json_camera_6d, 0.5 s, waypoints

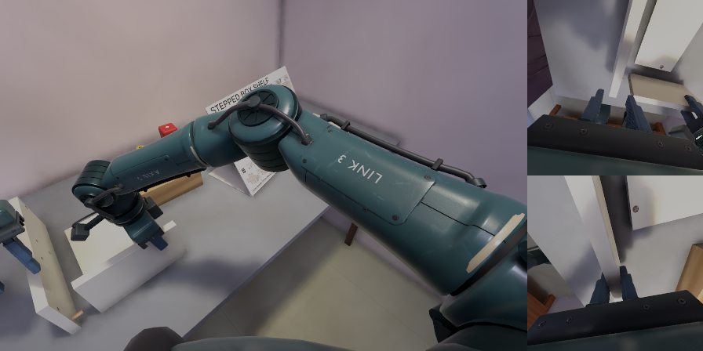R -238 148 558, 13 65 75, -69 -48 54, 18. L -416 167 412, 16 83 54, 72 -47 51, 40. Base. Head -22 42. Camera 578, 0 -74 -67
{"right": {"position": [-0.238, 0.148, 0.558], "rotation": [-0.709, 0.592, -0.383, -0.692, -0.482, 0.537], "gripper": 0.018}, "left": {"position": [-0.416, 0.167, 0.412], "rotation": [-0.673, -0.307, 0.674, 0.722, -0.470, 0.507], "gripper": 0.040}, "base": [0.000, 0.000, 0.000], "head": [-0.382, 0.733]}

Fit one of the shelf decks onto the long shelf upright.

{"right": {"position": [-0.238, 0.147, 0.557], "rotation": [-0.715, 0.588, -0.378, -0.686, -0.486, 0.542], "gripper": 0.034}, "left": {"position": [-0.416, 0.167, 0.412], "rotation": [-0.672, -0.306, 0.674, 0.722, -0.470, 0.507], "gripper": 0.040}, "base": [0.000, 0.000, 0.000], "head": [-0.382, 0.733]}
